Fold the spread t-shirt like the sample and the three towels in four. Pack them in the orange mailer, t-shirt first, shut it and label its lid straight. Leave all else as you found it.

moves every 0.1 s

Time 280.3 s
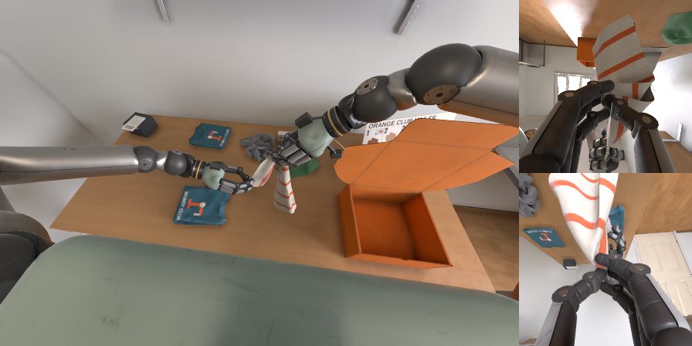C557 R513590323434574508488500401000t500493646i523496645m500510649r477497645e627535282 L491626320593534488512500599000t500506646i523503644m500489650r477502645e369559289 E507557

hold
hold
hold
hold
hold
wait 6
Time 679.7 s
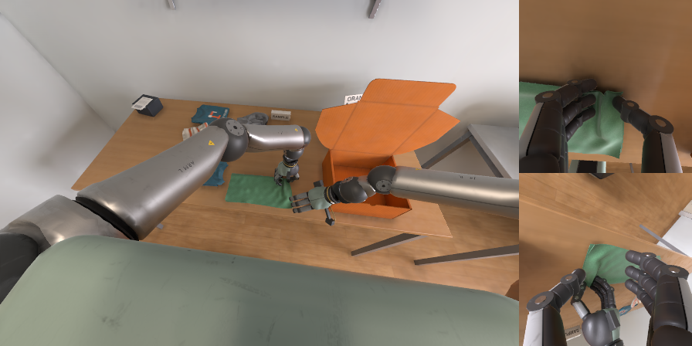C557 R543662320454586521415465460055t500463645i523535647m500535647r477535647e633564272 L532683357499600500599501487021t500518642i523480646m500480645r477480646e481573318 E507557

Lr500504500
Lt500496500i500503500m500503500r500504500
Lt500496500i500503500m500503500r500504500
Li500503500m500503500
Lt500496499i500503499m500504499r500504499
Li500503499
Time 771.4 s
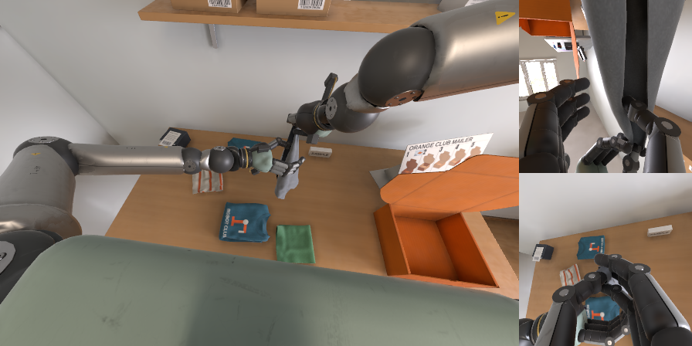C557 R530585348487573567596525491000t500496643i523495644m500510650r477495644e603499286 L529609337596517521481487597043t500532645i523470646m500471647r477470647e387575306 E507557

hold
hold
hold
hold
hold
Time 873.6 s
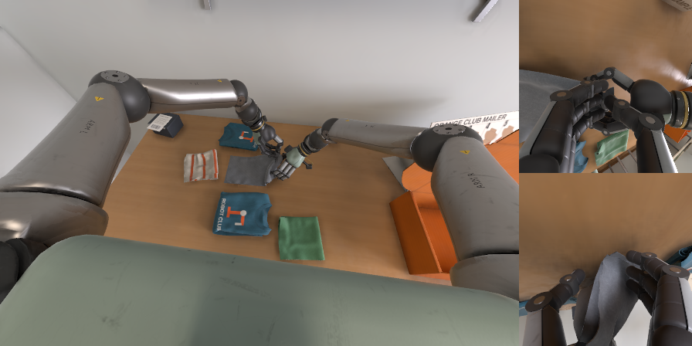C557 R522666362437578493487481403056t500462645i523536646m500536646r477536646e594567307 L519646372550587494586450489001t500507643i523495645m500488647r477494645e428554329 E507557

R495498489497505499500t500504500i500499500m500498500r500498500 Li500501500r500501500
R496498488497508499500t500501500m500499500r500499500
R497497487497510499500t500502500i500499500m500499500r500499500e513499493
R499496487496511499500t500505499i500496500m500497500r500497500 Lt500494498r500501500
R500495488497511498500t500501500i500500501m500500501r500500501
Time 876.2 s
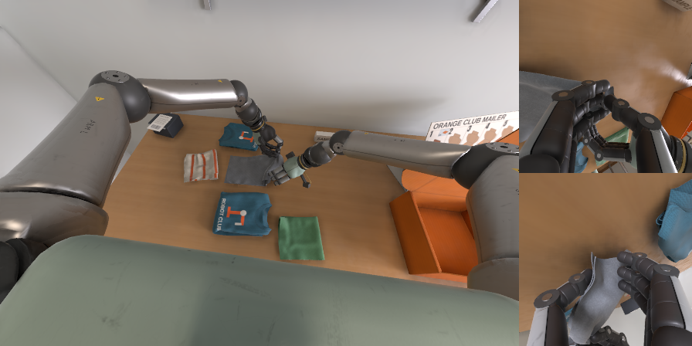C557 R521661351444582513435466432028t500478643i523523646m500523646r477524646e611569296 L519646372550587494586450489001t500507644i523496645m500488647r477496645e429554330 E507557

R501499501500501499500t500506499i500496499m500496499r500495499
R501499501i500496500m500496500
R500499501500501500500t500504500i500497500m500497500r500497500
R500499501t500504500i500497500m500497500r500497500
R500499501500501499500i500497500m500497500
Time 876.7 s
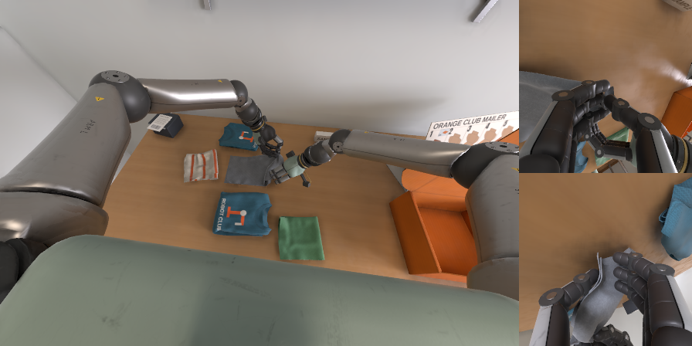C557 R522661352445582514433467433017t500484642i523519646m500518645r477519645e611568296 L519646372550587494586450489001t500507644i523496645m500488647r477496645e429554330 E507557

R501499501t500503500i500497500m500497500r500497500
R500499501499501500500t500503500i500497500m500497500r500497500
R500499501499501500500t500503499i500497499m500497499r500496500
R500499501t500503499i500497499
R501499501500501499500t500503500i500497500m500497500r500497500
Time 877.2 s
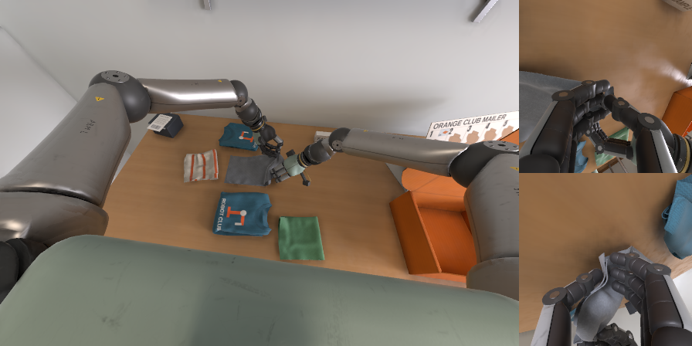C557 R522661353446583514432467435009t500488642i523515645m500515645r477515645e610568297 L519646372550587494586450489001t500507644i523496645m500488647r477496645e429554330 E507557

R501498501t500503500
Ri500498500r500498500
R500499500500501500500t500503500i500497500m500497500r500498500
R500499499r500497500
R500498499t500503500m500497500
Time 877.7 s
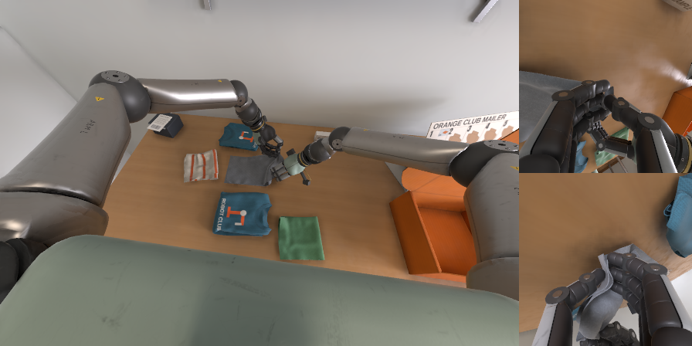C557 R522661354447583514431467436002t500491642i523511645m500511645r477511645e610568297 L519646372550587494586450489001t500507644i523496645m500488647r477496645e429554330 E507557

Ri500498500r500497500
Rt500503499i500497499m500497499
Rt500503499i500497500r500498500
Rm500496499r500498500
Rt500503499
Rt500504499i500499500
R498497498499502499500m500496499r500499500 L498500499500500501500
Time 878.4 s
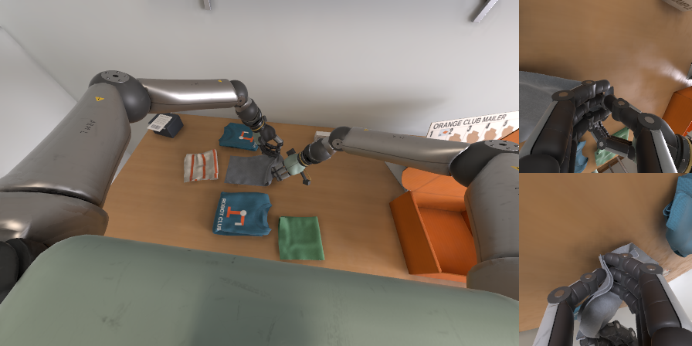C557 R522661354447584514431467436000t500493643i523507645m500510646r477507645e610568297 L518646372550587494586450489001t500507644i523496645m500488647r477496645e428554330 E507557

R495495497498504499500i500499500m500495499r500499500 L497500500500500502500
R493493496498506499500i500498500r500498500 L496500500500499503500
R492492496498508498500 L494500501500499503500
R490490496497509498500t500505498 L493501501500499504500m500509497
R488490496496510498500m500494498 L492501501500499505500
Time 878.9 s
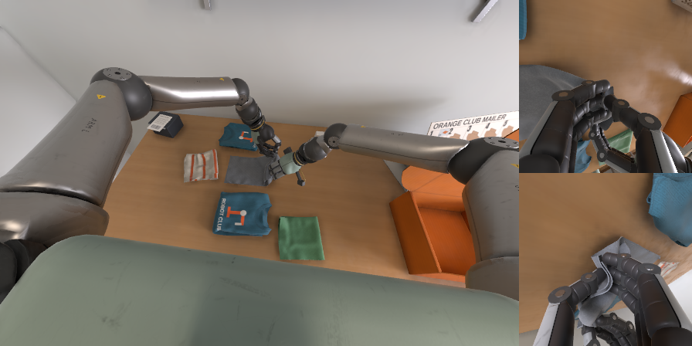C557 R519657353451585517423466446000t500493643i523506645m500510646r477506645e609567298 L516647373545589494589455490001t500507644i523496645m500488647r477496645e430553330 E507557

R487491496496510498500e490496508 L492501501501499505500
R487492496496510498500e488496509 L492501501501499504500
R487493497497510498500e488499508 L491501501500499504500
R486494497497510497500e486499509 L490501502500499505500
R487496497498509497500e484499510 L490501501500499505500
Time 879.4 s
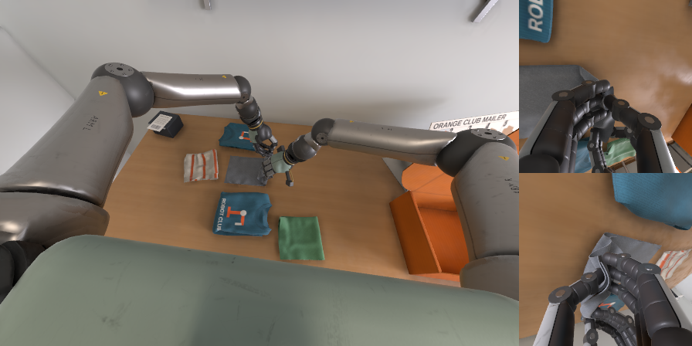C557 R511653351459589520412467466000t500493643i523505645m500510646r477505645e603566302 L511648374536593495593464492001t500507644i523496645m500488647r477496645e432551330 E507557

R486496498499507497500 L489501501500499505500
R485496498499507496500 L488501501500499504500
R484496498499507496500 L488501501500498504500
R483496499499506496500i500499500r500499500 L488502501501498505500
R483496499499506496500 L488502502501499505500
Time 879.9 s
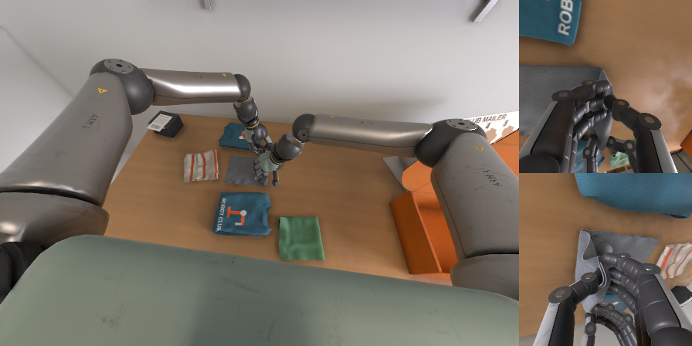C557 R504652351466591523407472477000t500493643i523505645m500510646r477505645e593565307 L505649376529596496595471494001t500507643i523496645m500488648r477496645e433549330 E507557

R483497499499507497500 L488502501500499504500
R484498499500507497500t500506498 L488502501500499504500
R484498499500507496500 L487502501500499505500
R485498499499506496500 L488502500500499505500
R485499499499505497500m500493498 L488503500501499503500
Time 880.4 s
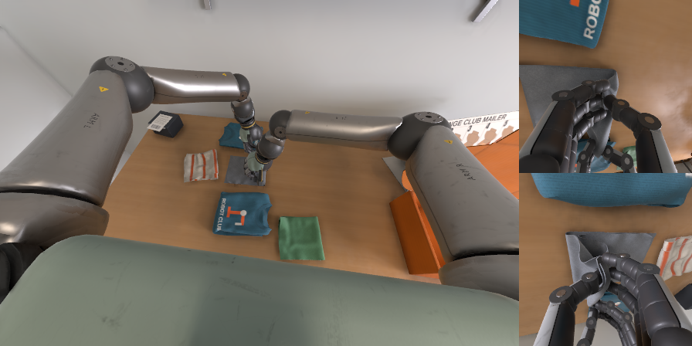C557 R494651351476594525403478491000t500493643i523505645m500511647r477505645e580564312 L497651377521598497598479496001t500507643i523496645m500488648r477496645e434548330 E507557

R485500499500504498500i500499499r500499499 L488504501501500503500
R485502500501503498500 L488505501500500503500
R486504500501503498500 L489505501500500502500
R486506499501503498500r500499500 L488506501501500502500
R486506500501503497500t500506497 L488506501501500502500
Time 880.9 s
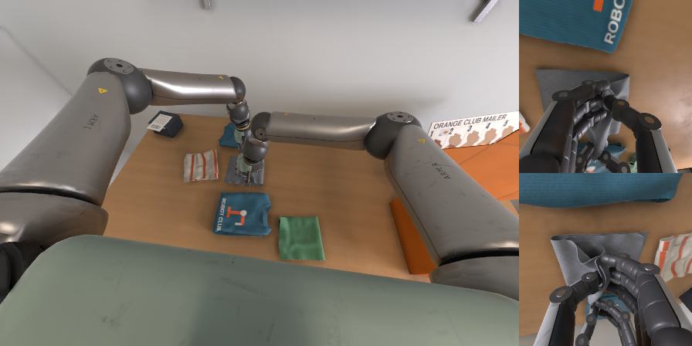C557 R486654352482595527402482497000t500493644i523504644m500510647r477505645e569566314 L491654378517599498599483496001t500507643i523496645m500488648r477496645e432549330 E507557

R486506500500503497500 L489507500500500502500
R486507499500503498500 L489508500500499503500
R487507499500502498500 L489508500501499503500
R488506499500502498500e479502499 L489507500501500502500
R488506500500502498500e479500499 L490507500501500502500
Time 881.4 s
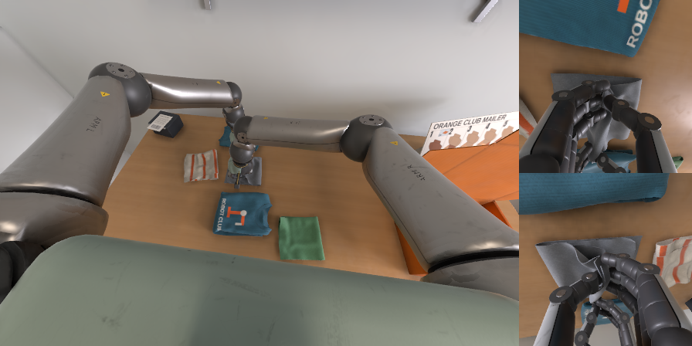C557 R479658353487595527401486502000t500493644i523504644m500510647r477505645e557568314 L484659379512599498599487496001t500507643i523496645m500488648r477496645e431551330 E507557

R487507500500501498500 L490508501501500503500
R489507499500501498500 L491508500
R491506499 L492506500500500502500
R494505499500501499500 L494505500
R496503499500501499500 L497504499
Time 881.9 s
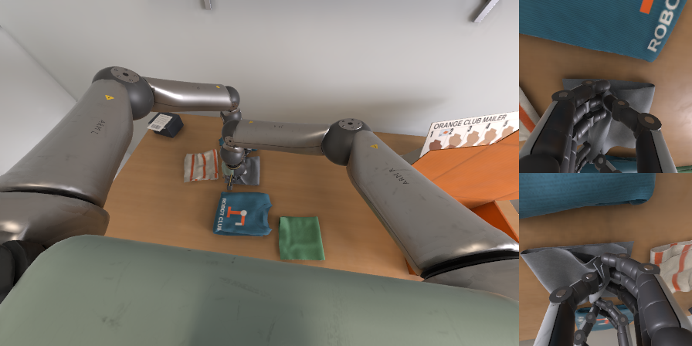C557 R474662353491596527401489504000t500493644i523504644m500510647r477505645e547569313 L480663379509600498600491496001t500507643i523496645m500488648r477495645e432552330 E507557

R498501499
hold
L500499499
hold
L501499499501500501500
R501499498501500501500 L501499499
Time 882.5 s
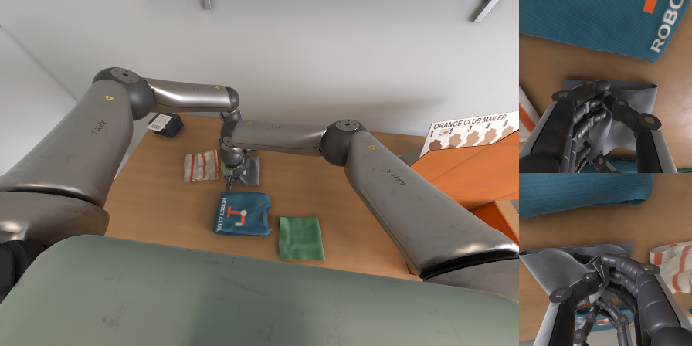C557 R474662353491596527401490504000t500493644i523504644m500510647r477505645e546569312 L479664379509600499600491496001t500506643i523496645m500488648r477495645e431553330 E507557

R500499498501499502500 L500499499500499502500
R500499498500499503500t500503498i500502501m500495498r500501500 L499499499500498503500t500497498i500498500m500507497r500499500
R499499498500498504500t500499500i500504502m500498499r500504501 L500499499501498504500t500501500i500496501m500504498r500497501
R499500498501498504500t500492501i500509502m500503499r500509501 L499499499501498504500t500508502i500491502m500499499r500492502
R499499499501498504500t500495502i500505502m500501500r500505501 L498499498501498505500t500505501i500494501m500502499r500495501
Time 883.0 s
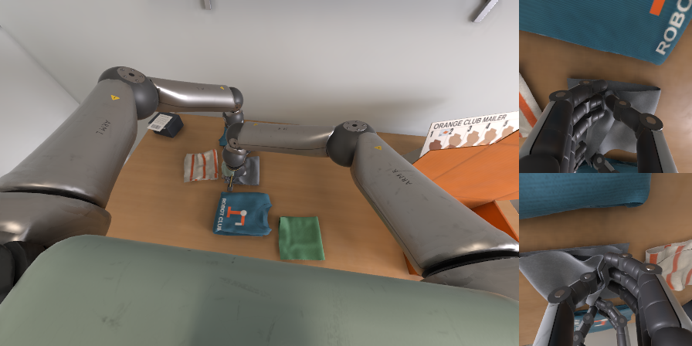C557 R472663353484595528401483501004t500489644i523509646m500511646r477510646e550570313 L478664380502600500600498499004t500510644i523491646m500488647r477491646e434552330 E507557

R498499499501498504500t500492501i500507501m500504500r500506501 L498499498501498506500t500509501i500493501m500497499r500492501
R498499499501498504500t500497500i500503500m500502500r500502500 L498499498501498507500t500503501i500498501m500499500r500498501
R498500498501499503500t500495500i500505500m500505500r500505500 L498498498501499508500t500505500i500495500m500496500r500496500
R497499499501500503500t500499500i500502500m500501500r500502500 L497498498501500510500t500502500i500498500m500498500r500499500
R496499499t500496500i500504500m500504500r500505500 L497497498501500511500t500505500i500495500m500495500r500495500
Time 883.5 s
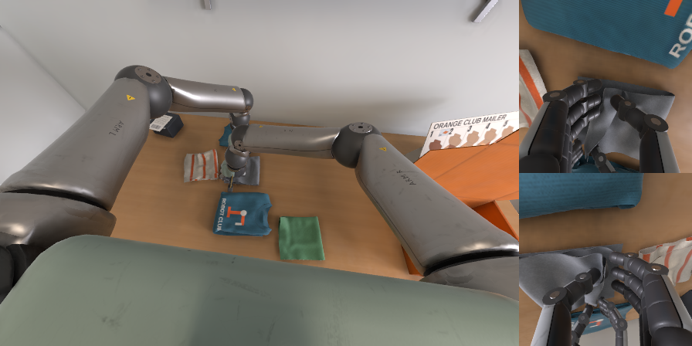C557 R471663353478593529403478498013t500484645i523515647m500515646r477514646e553571313 L476663379487599501599513501013t500516645i523486646m500486646r477486647e442552331 E507557

R495499499500500502500t500498500i500502500m500501500r500502500 L497497498502500511500t500501500i500498500m500499500r500499500
R494499499500500502500t500495500i500505500m500505500r500505500 L494497499502500509500t500504500i500496500m500496500r500496500
R493499499501500503500t500498500i500502500m500502500r500501500 L492498499501500507500t500501500i500499500m500499500r500499500
R490498499501500503500t500495500i500504500m500505500r500504500 L488499499500500506500t500505500i500495500m500495500r500495500
R488498499500500503500t500498500i500501500m500501500r500502500 L485499498500500505500t500502500i500499500m500499500r500499500
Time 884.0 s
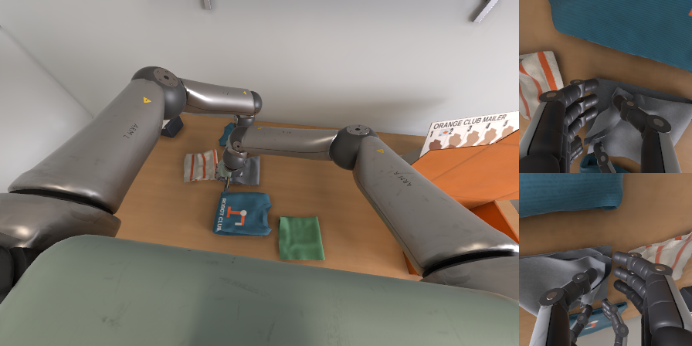C557 R466663353475592529403474498021t500480645i523518647m500519646r477518646e552573312 L472663380474596503597526502020t500519645i523482647m500482646r477482647e449552331 E507557

R487498499500500503500t500495500i500505500m500504500r500505500 L484499498501500503500t500505500i500496500m500496500r500496500
R487499498501500503500t500498500i500502500m500501500r500502500 L483499499501500502500t500501500i500499500m500499500r500499500
R487499498501500503500t500495500i500505500m500505500r500504500 L484499499500500502500t500504500i500495500m500495500r500495500
R488499499t500496500i500504500r500504500 L485498499500500502500t500505500i500495500m500495500r500495500
R490499499500500502500m500504500 L487498499500500502500m500495500
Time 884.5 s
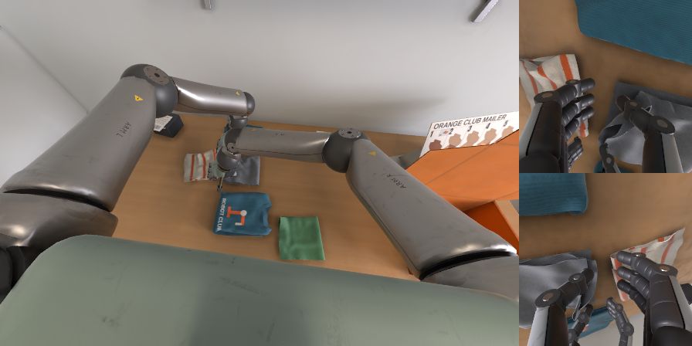C557 R459662353470591530405469498031t500475645i523524647m500523646r477523646e549574311 L463663380470595504595530502029t500524645i523477647m500477646r477477647e445552331 E507557

R491498499t500499500i500501500m500501500r500501500 L488498499500500502500t500501500i500499500m500499500r500499500
R492493499t500498500i500502500m500502500r500502500 L490493499t500502500i500498500m500498500r500498500
R494488499e494492501 L493487499
R496485499e496489502 L494484498t500502500
R498484497500499500500 L494484498500500499500
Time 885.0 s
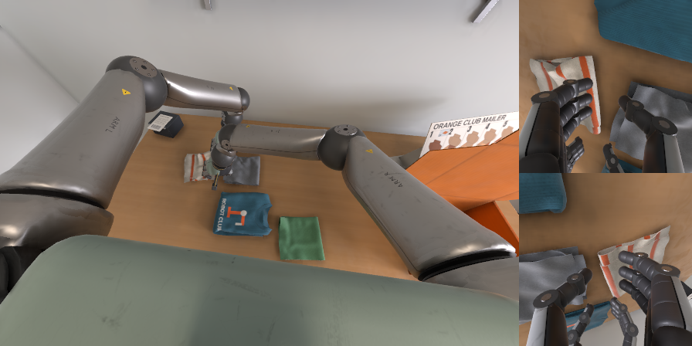C557 R455658353469590530405468498036t500472645i523526647m500526647r477526647e546572312 L457658380468595504595532502036t500527645i523474647m500474647r477474647e441548331 E507557

R500484497500499499500 L494485499500499497500
R501486497499499499500t500499500m500501500 L493486499500499495500t500501500i500499500m500499500r500499500
R502487496499498499500 L492486499500499495500
R503486495500498498500 L492486498499499495500
R503486494499498498500 L492486498499500495500
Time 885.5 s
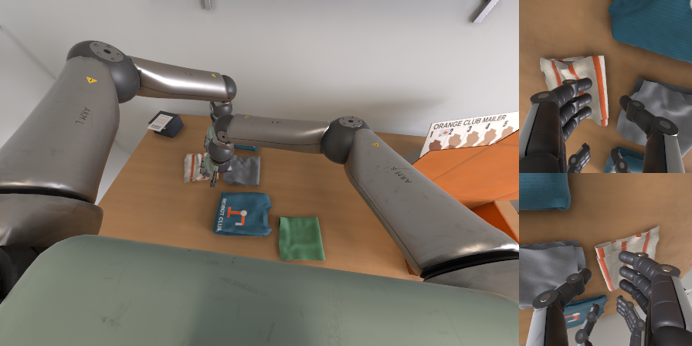C557 R455651351470591528405470495038t500472645i523527647m500527647r477526647e546568313 L453651380477597503597523503038t500528645i523473647m500473647r477473647e430542330 E507557

R503487494i500501500r500501500 L492486498499500495500
R505487494499499499500 L492486498500499495500
R506486493499498498500 L491487498500499495500
R507486492 L491487498500499496500
R508488491500499498500t500499500 L491487498499499496500t500501500i500499500m500499500r500499500
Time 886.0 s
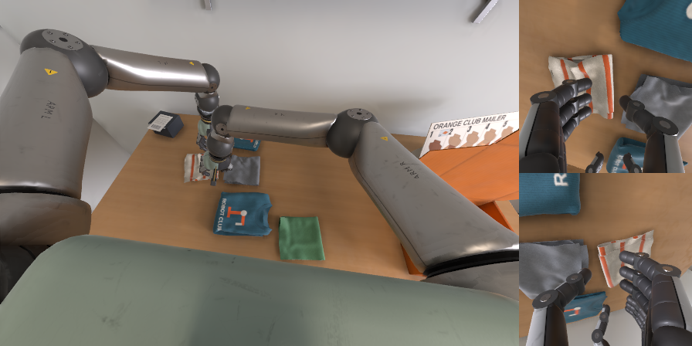C557 R458644348472593525404473493038t500471645i523527647m500527647r477527647e548564314 L448644379485599502599515504038t500528645i523473647m500473647r477473647e419537327 E507557

R509489492500498498500 L492488497499499495500
R508489492499498499500 L493489498500500496500
R507492493499499499500 L494492498500500497500
R506494495 L496494498
R504497496 L498496498
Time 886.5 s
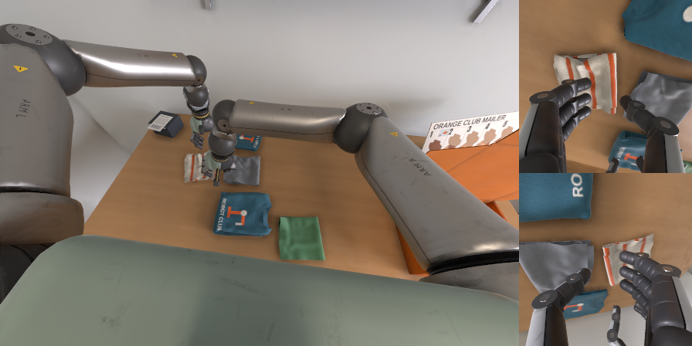C557 R461640345473593524404475491039t500471645i523527647m500527647r477527647e551561315 L445640379491600501599509505039t500529645i523472647m500472647r477472647e412535324 E507557

hold
R501499499
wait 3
R502499498
L502499499
hold
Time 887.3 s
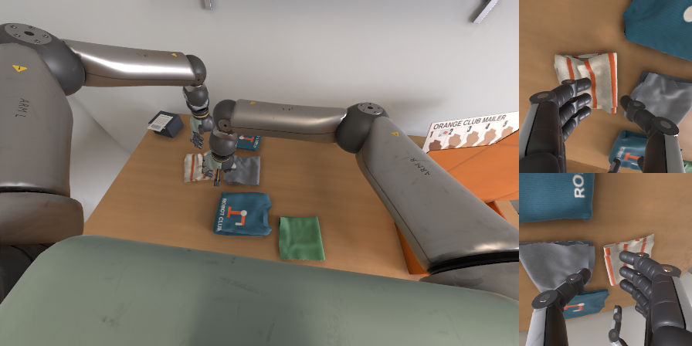C557 R462640345473593524404475492039t500471645i523527647m500527647r477527647e552561315 L445640379491600501599509505039t500529645i523472647m500472647r477472647e412535324 E507557

R501499499 L501499498500500499500
hold
L500498499500500500500
R501497498 L501496499
R501491499e499490500 L501492499e504495502
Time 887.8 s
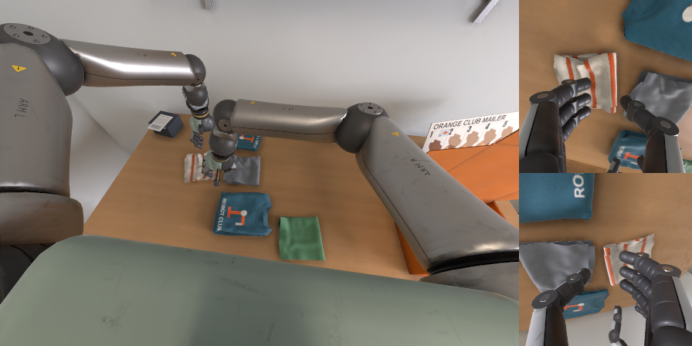C557 R462640345473593524404475492039t500471645i523527647m500527647r477527647e552561315 L445640379492600501600508505039t500529645i523472647m500472647r477472647e412534324 E507557

R501484499e499483500 L501485498e503487502
R501478498e499478500 L501478498e503480502
R501474497e499476500 L501473498e503477501
R501470499e499474500 L501469499e503475501
R501472499e499476500 L501472499e503477501
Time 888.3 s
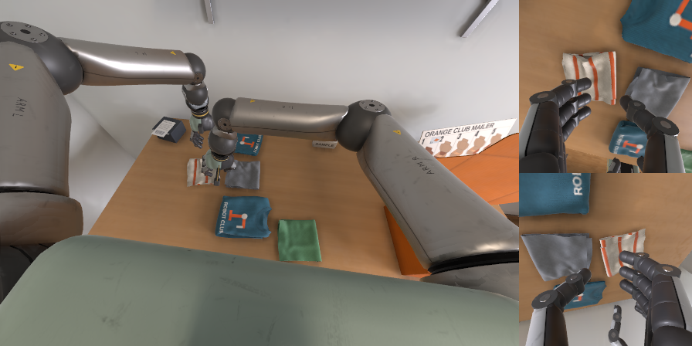C557 R462638345473593524404475492039t500471645i523527647m500527647r477527647e552560315 L445638379492600501600508505039t500529645i523472647m500472647r477472647e412534324 E507557

R501476499e499478500 L501476498e503480501
R501481499e499482500 L501481499e503483502
R501480499e499481500 L500480499e503483502
R501479499e499480500 L501478499e503481502
R501480498e499480500 L501480498e503481502
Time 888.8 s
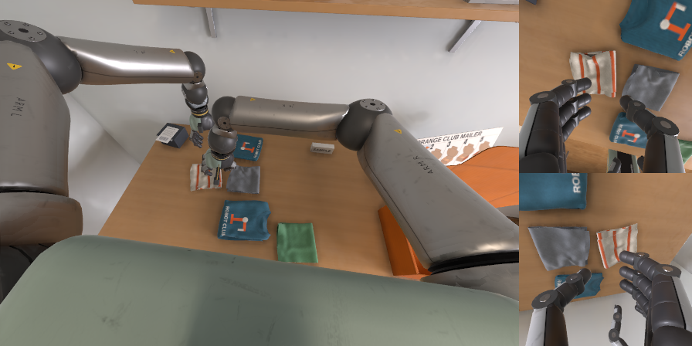C557 R462638345473593524404475492039t500471645i523527647m500527647r477527647e552559315 L445638379492600501600508505039t500529645i523472647m500472647r477472647e411534323 E507557

R501487498e499485499 L501487498e504487503
R501494498 Le504493502
hold
hold
R501497500 L501497499
